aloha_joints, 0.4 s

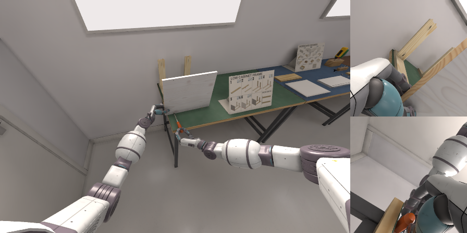R joints 63 40 -104 86 65 35 -95, 684 -23 818, 94 34 -3, -34 94 -1, 3, tips 11 47 150, 35 76 154, 8 66 151. L joints 31 11 -14 70 75 -19 20, 859 96 861, 44 -87 -24, -89 -45 0, 12, tips 22 -43 152, 33 -75 155, 9 -76 154. Torso joints 555. Base. Head 2 46. Camera 127 3 1536, 69 3 -72, 4 -100 0
[0.548, 0.200, -0.246, 1.214, 1.317, -0.324, 0.343, 0.10, 0.022, -0.043, 0.152, 0.033, -0.075, 0.155, 0.009, -0.076, 0.154, 1.096, 0.698, -1.807, 1.508, 1.137, 0.605, -1.664, 0.03, 0.011, 0.047, 0.150, 0.035, 0.076, 0.154, 0.008, 0.066, 0.151, 0.555, 0.000, 0.000, 0.000, 0.036, 0.802]

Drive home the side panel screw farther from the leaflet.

[0.544, 0.199, -0.247, 1.219, 1.313, -0.326, 0.348, 0.00, 0.024, -0.066, 0.143, 0.031, -0.057, 0.148, 0.008, -0.059, 0.146, 1.058, 0.640, -1.819, 1.382, 1.109, 0.895, -1.328, 0.00, 0.024, 0.069, 0.142, 0.031, 0.060, 0.149, 0.008, 0.060, 0.148, 0.555, 0.000, 0.000, 0.000, 0.037, 0.802]
